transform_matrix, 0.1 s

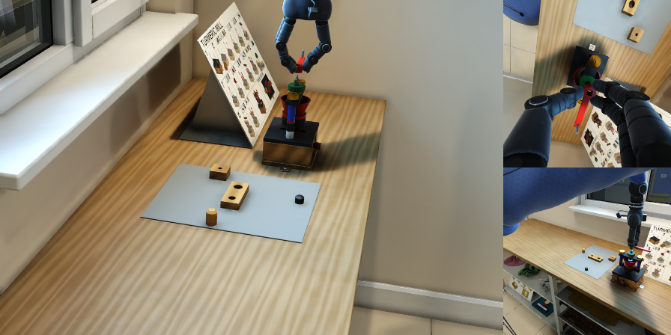R 758 -279 241, 5 -1 -100, 92 39 4, 11, tips 0 -17 176, 15 18 178, -15 17 178. Base. Camera 261 1483 814, 29 -86 -42, -94 -35 6
matrix: -0.389 0.920 0.051 0.758 0.921 0.390 -0.014 -0.279 -0.033 0.042 -0.999 0.241; gripper: 0.011; thumb: 0.000 -0.017 0.176; index: 0.015 0.018 0.178; middle: -0.015 0.017 0.178
base: 0.000 0.000 0.000

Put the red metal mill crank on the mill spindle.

matrix: -0.382 0.923 0.039 0.759 0.924 0.383 -0.014 -0.280 -0.028 0.031 -0.999 0.231; gripper: 0.000; thumb: 0.000 -0.002 0.171; index: 0.015 0.005 0.173; middle: -0.015 0.005 0.174
